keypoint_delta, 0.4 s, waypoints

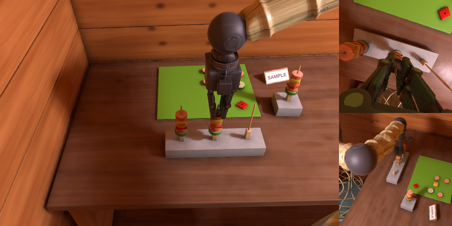R 112 553 547, -1 100 1, 100 1 0, 16. Base. Camera 725, -3 72 69, 100 4 0

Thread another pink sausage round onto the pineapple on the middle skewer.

R504495545468499498533499498 B500500500
